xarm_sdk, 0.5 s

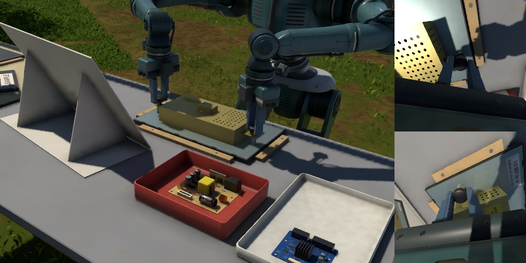R 515 -154 61, 0 0 -100, -98 21 0, 25. L 516 154 62, 0 0 -100, 48 88 0, 25. Base. Camera 1392 586 520, -74 -51 -44, -58 81 3
right.set_servo_cartesian([514.9, -153.6, 60.6, 179.7, 0.1, -102.1])
right.set_gripper_position(194)
left.set_servo_cartesian([515.7, 154.1, 62.1, 179.9, 0.0, 151.4])
left.set_gripper_position(195)
base.move(0.0, 0.0, 0.0)

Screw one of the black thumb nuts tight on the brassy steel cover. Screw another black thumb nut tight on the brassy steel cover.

right.set_servo_cartesian([514.9, -153.6, 62.6, 179.7, 0.1, -102.0])
right.set_gripper_position(310)
left.set_servo_cartesian([514.9, 153.7, 62.0, 179.3, -0.5, 151.4])
left.set_gripper_position(272)
base.move(-0.2, -0.1, 0.0)
